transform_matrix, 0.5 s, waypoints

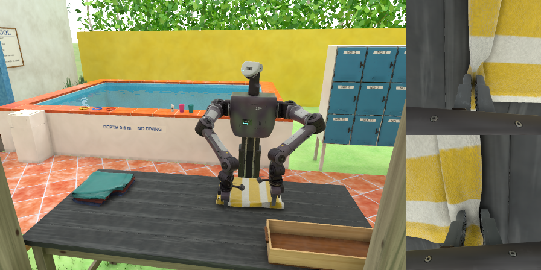R 502 -130 18, -30 0 -96, 96 0 -30, 21. L 501 130 43, -6 0 -100, -100 0 6, 6. Base. Camera 1828 -47 898, -93 -15 -34, -16 99 -1
right matrix: 0.004 0.955 -0.296 0.502 1.000 -0.003 0.001 -0.130 0.000 -0.296 -0.955 0.018; gripper: 0.021
left matrix: 0.000 -0.998 -0.060 0.501 -1.000 0.000 0.002 0.130 -0.002 0.060 -0.998 0.043; gripper: 0.006
base: 0.000 0.000 0.000

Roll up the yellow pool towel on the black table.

right matrix: 0.004 0.958 -0.288 0.494 1.000 -0.005 -0.003 -0.131 -0.005 -0.288 -0.958 0.018; gripper: 0.014
left matrix: 0.000 -0.998 -0.058 0.501 -1.000 0.000 0.003 0.130 -0.003 0.058 -0.998 0.043
